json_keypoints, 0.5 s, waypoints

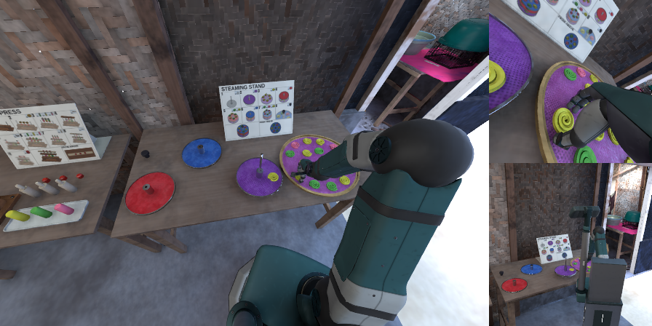R 530 131 20, 0 0 -100, 97 24 0, 55, tips 15 12 125, 21 82 125, 4 82 125. Base. Head 24 53. Camera 8 204 708, 55 25 -80, 41 -91 0
{"arm": {"points": [530.2, 130.6, 139.8, 493.6, 121.7, 19.9, 566.1, 139.4, 19.7], "thumb": [15.2, 12.0, 124.6], "index": [21.4, 81.6, 125.3], "middle": [3.8, 81.8, 125.2]}, "base": [0.0, 0.0, 0.000], "head": [0.422, 0.921]}

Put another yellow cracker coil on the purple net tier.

{"arm": {"points": [529.8, 130.7, 140.3, 503.1, 123.4, 20.4, 556.1, 137.1, 20.3], "thumb": [15.2, 23.1, 123.1], "index": [20.4, 73.5, 124.4], "middle": [3.8, 76.5, 124.4]}, "head": [0.416, 0.914]}
